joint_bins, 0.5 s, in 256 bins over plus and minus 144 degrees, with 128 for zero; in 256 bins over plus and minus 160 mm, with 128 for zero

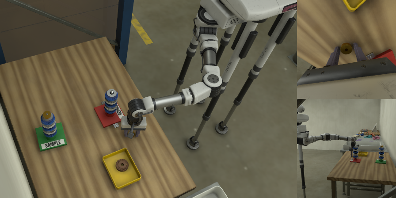R joints -65 92 94 77 87 86 -76, 786 268 16, 0 0 -100, 90 -44 0, 43. Torso joints 570. Camera 1291 928 1457, -38 -45 -81, -86 49 14

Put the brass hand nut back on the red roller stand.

128 129 127 128 127 129 128 58 128
